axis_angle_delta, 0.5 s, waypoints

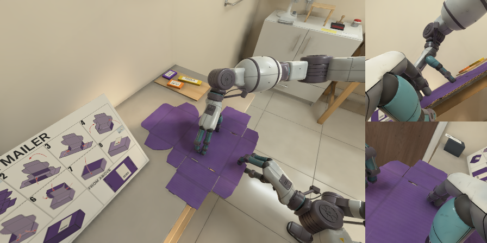R 732 152 821, -14 5 -99, -2 100 5, 119, tips 21 -15 151, 30 128 154, 6 130 155. L 561 173 812, 80 -13 -59, -58 9 -81, 27, tips 21 -34 153, 30 -82 155, 6 -82 154. Base. Camera 581 588 1416, 38 -56 -74, -82 -58 2

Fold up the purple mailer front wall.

right position: 0.0 -0.2 -1.4; rotation: -0.83 0.50 -0.26 2.4; thumb: 0.0 0.2 0.0; index: 0.0 0.2 0.0; middle: -0.2 -0.1 0.1
left position: 3.6 0.1 6.0; rotation: 0.12 0.99 0.06 10.4; gripper: 1.9; thumb: 0.0 0.0 0.0; index: 0.0 0.0 0.0; middle: 0.0 0.0 0.0
base: 0.0 0.0 0.0
